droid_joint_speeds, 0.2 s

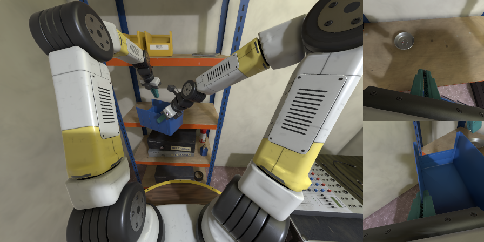R joints 46 18 76 130 -1 10 -38, 504 104 147, 38 61 -70, 87 -49 3, 3. L joints 2 22 4 86 -5 43 -21, 736 156 197, 48 -13 -87, -37 -92 -8, 6. Camera -46 -1 476, 85 -1 -52, -1 -100 0

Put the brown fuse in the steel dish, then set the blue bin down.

[0.00, 0.00, 0.00, 0.00, 0.00, 0.00, 0.00, 1.00, 0.24, 0.35, 0.08, 0.04, 0.19, -0.86, -0.20, 0.95]
